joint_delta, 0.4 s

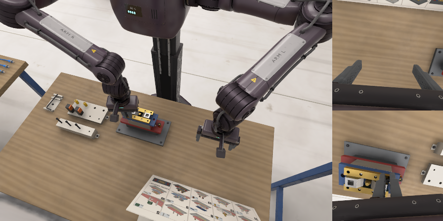R joints 101 9 -119 101 -62 6 -16, 405 -1 149, 0 0 -100, 30 -96 0, 9. L joints 112 69 -128 108 -70 2 -53, 423 361 172, 0 0 -100, 1 -100 0, 110. Torso joints 869. Base. Camera 709 287 857, -46 -18 -87, -31 95 -3

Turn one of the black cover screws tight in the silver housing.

R467522534499465473771491 L498500499500503499500500 T502 B500500500
